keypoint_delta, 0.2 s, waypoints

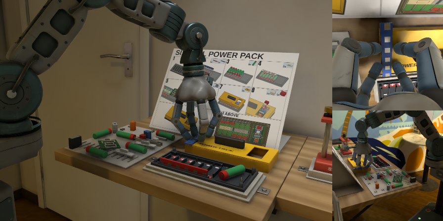R 93 251 763, 10 99 -7, 21 -9 -97, 37, tips 0 -29 157, 29 0 157, 0 27 157, -29 0 157. Base. Camera 1095, 0 24 97, 100 -2 0

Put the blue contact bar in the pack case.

R508497494487499505485505514t500501500i498500500m500498500r502500500 B500500500
